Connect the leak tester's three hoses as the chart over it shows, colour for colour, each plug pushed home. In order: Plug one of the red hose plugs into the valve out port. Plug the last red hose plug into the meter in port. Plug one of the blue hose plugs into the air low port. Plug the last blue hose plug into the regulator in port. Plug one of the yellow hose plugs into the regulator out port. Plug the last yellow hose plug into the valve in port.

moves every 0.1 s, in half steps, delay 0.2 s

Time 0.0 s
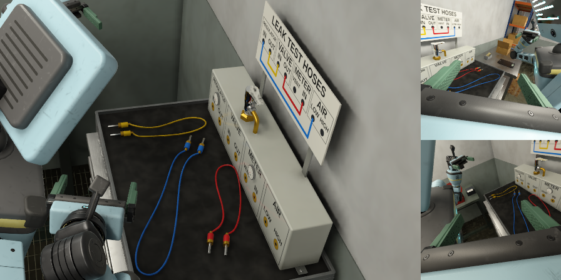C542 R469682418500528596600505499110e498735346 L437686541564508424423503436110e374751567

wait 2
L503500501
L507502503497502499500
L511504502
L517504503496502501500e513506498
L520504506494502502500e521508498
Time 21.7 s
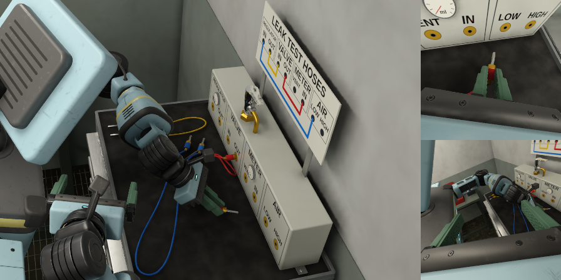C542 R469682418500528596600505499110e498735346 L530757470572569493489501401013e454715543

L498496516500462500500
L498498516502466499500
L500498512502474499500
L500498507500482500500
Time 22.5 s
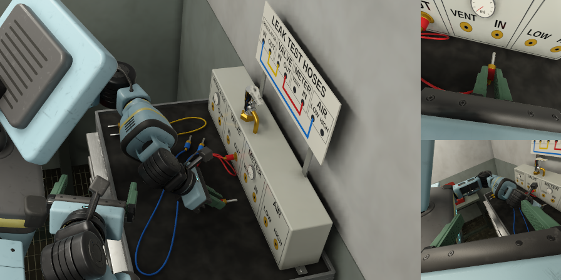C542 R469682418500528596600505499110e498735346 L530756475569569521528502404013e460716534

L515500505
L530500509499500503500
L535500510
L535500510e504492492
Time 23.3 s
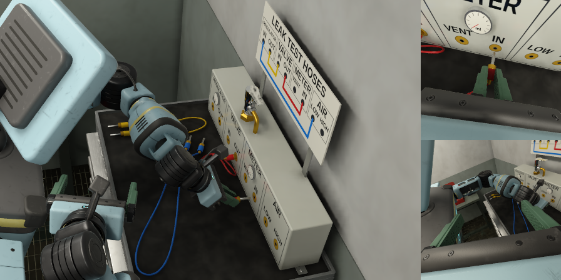C542 R469682418500528596600505499110e498735346 L539756478568570521528502404013e461715532

L518500505
L519500507
L520500508
L520500508501498497500
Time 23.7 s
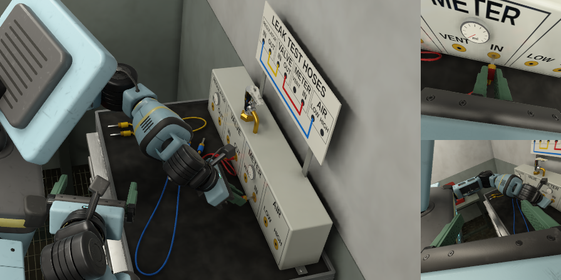C542 R469682418500528596600505499110e498735346 L543756479568570521528502404013e462715531

L524500511501498497500
L524500511
L529498515
L534500519
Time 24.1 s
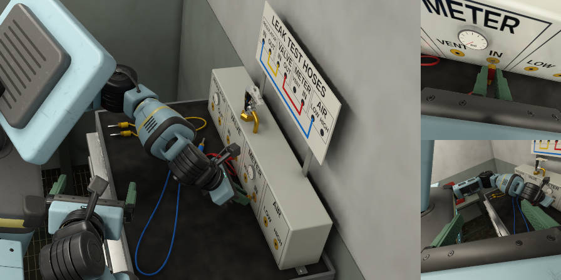C542 R469681418500528596600505499110e498735346 L546756479568570521528502404013e462715530

L538500521501498494500
L538498521503498493500
hold
hold
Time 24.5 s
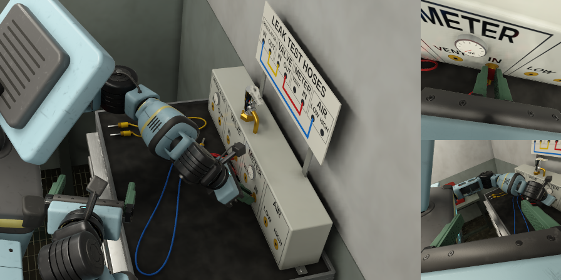C542 R469681418500528596600505499110e498735346 L548756480567571521528502404013e462715529

hold
hold
L514500510501500494500
L501500502
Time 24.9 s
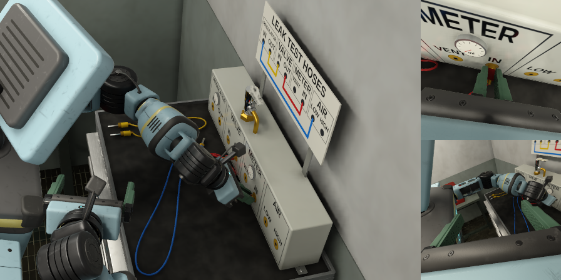C542 R468681418500528596600505499110e498735346 L548756480567571521528502404013e463715528

L497500499501500497500
hold
hold
hold
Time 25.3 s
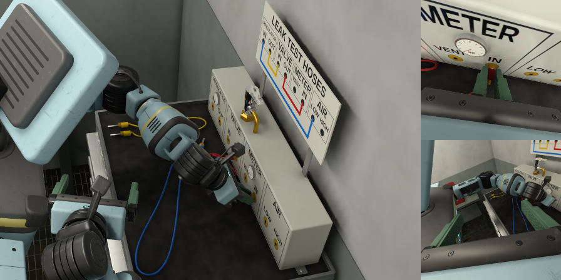C542 R470682418500528596600506499110e498735346 L548756480568570521528502404013e463716529

L500500500500500500518
hold
hold
hold
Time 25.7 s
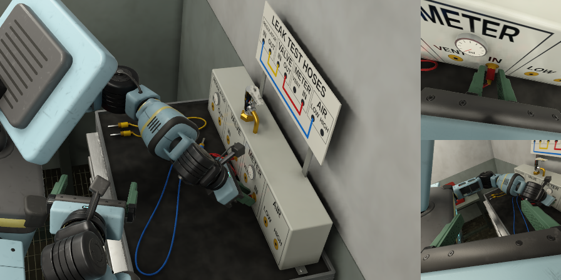C542 R469682418500528596600505499110e498735346 L548756480568570521528502404030e462716529

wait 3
L488484496500496500500
L473470496500490500500
L458462506500480500500
L444468525500472500500
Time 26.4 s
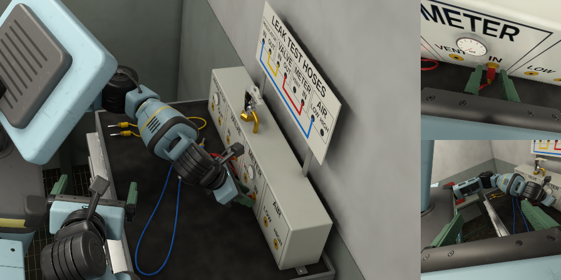C542 R469682418500528596600505499110e498735346 L547755480568570522529502404031e462715529

L439478552500466500500e486484530
L437494579500464500500e476490547
L438500591500464500500
L438500591500464500500e466488551
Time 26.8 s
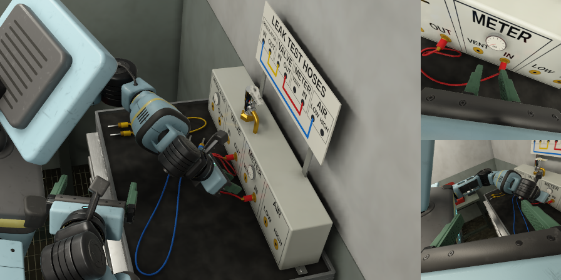C542 R469682418500528596600505499110e498735346 L536748486563570534547501412031e461711533

L437508589500464500500e465476549
L437512587500464500500e462468549
L441524582500464500500e468470538
L451530571500466500500e474480529
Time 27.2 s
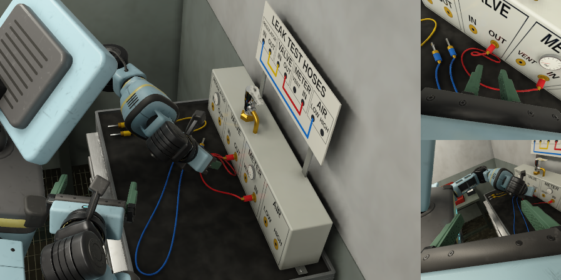C542 R469682418500528596600505499110e498735346 L523749505552569550569500427031e454709544

L464532550500474500500e483496518
L475524531500484500500e489498512
L488512515500492500500e494496506
hold
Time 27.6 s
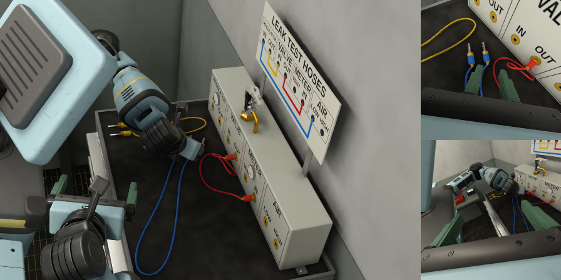C542 R469682418500528596600505499110e498735346 L512755521540569561584500445031e448705551

hold
hold
hold
Le501488497
Le503468491
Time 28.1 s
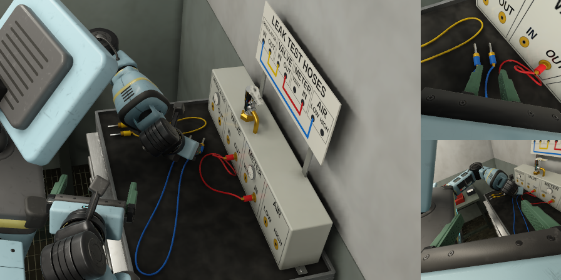C542 R469682418500528596600505499110e498735346 L511756523538569562586500448031e447704552

Le502452489
Le501448487
Le500448486
Le501450483
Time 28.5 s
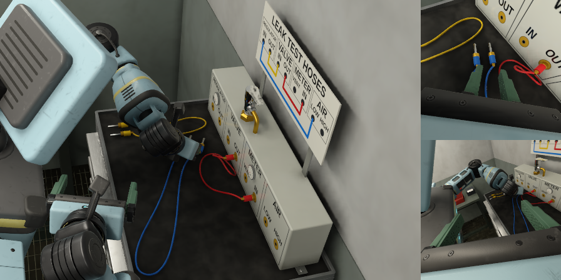C542 R469682418500528596600505499110e498735346 L511756523538569562585500448031e448698550

hold
hold
hold
L504504507498492501500
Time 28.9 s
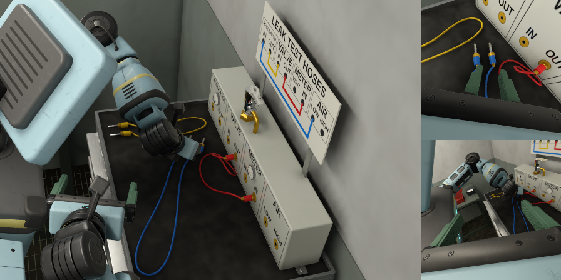C542 R469682418500528596600505499110e498735346 L511756523538569562585500448031e448689547

L510508515500484500500
L517512522501476502500
L520516527501470502500
L520518527500468500500
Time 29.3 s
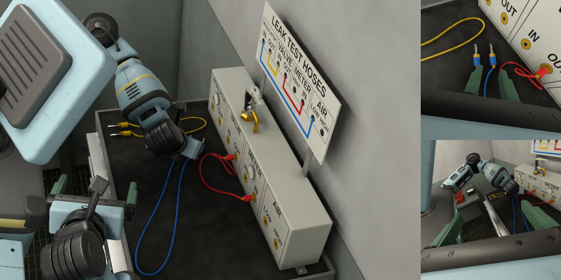C542 R469682418500528596600505499110e498735346 L512757524534569564588500453031e449690546

L516516525500472500500
L512516518500482500500
L508518516502490499500
L504522514
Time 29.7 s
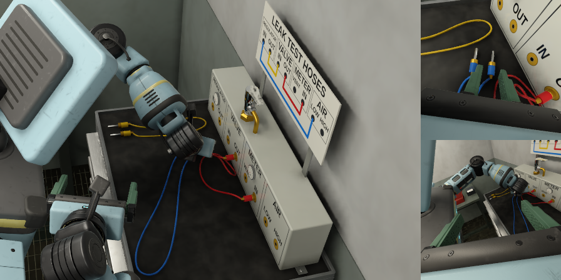C542 R469682418500528596600505499110e498735346 L516761530518569570597501474031e454695542

L503522512
L502514506e500502500
Le501496497
hold
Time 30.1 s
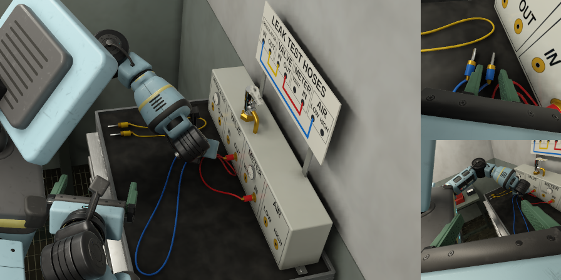C542 R469682418500528596600505499110e498735346 L518765533515569571598501479031e455698541

L500500500500500500469
hold
hold
hold
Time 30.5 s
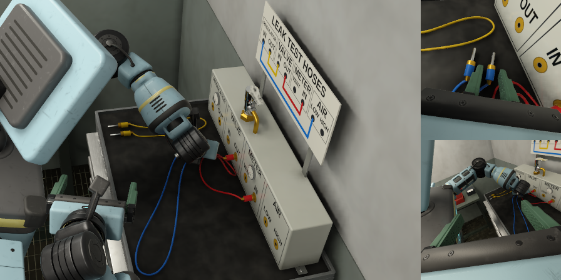C542 R469682418500528596600505499110e498735346 L518765533515569571598501478023e455698541

hold
hold
L502488499500508500500
L504472495498516501500
L510450479498526501500
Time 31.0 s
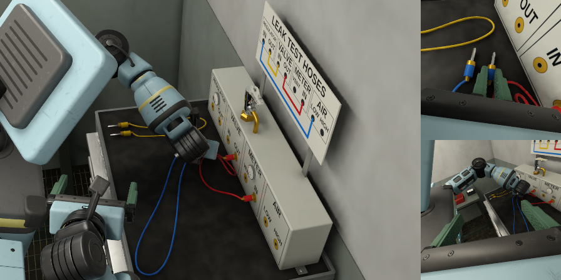C542 R469682418500528596600505499110e498735346 L518765533516569571597501478013e455698541

L515438457500532500500
L518442433500536500500
L523456415500536500500
L527474403500534500500e518476462
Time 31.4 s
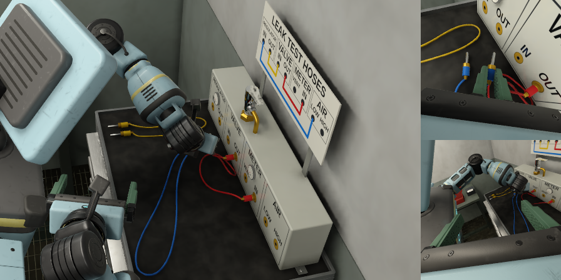C542 R469682418500528596600505499110e498735346 L520754526530569566591501458013e452692543

L527488396498534501500
L525496393498536501500
L524498391500536500500
L526498390500536500500
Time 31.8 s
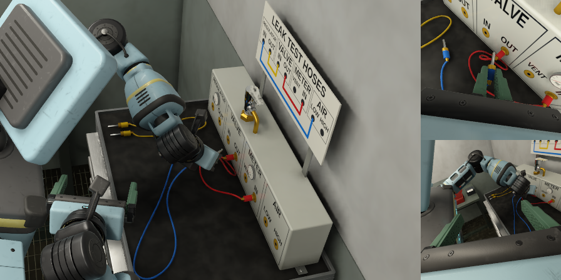C542 R469682418500528596600505499110e498735346 L525749505545570555577501436013e456687535

L526498390498536501500e523496447
L526500390497536499500
L525502393499534498500
L525514400500534500500
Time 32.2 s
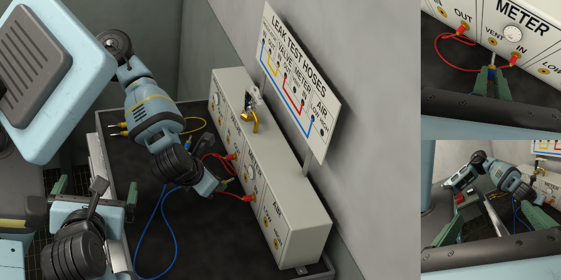C542 R469682418500528596600505499110e498735346 L530749480558570541556502417013e461687524

L525526410498534501500
L521530434497528499500
L514526460499518498500e508516480
L506516484e502502492
